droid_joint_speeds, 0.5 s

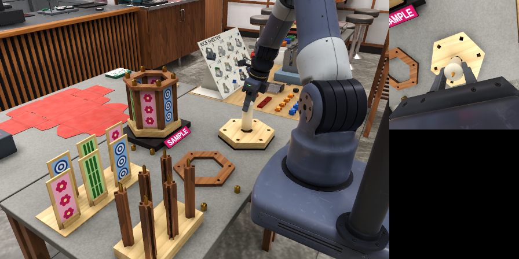R joints 50 43 97 17 33 -63, 378 -320 135, 21 0 -98, -1 -100 0, 39. Torso joints 588. Base. Camera -20 666 628, 47 -73 -49, -84 -54 -1

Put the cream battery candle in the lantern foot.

[0.02, 0.02, 0.00, 0.04, -0.01, -0.03, 1.00, 0.000, 0.000, 0.000, 0.000]
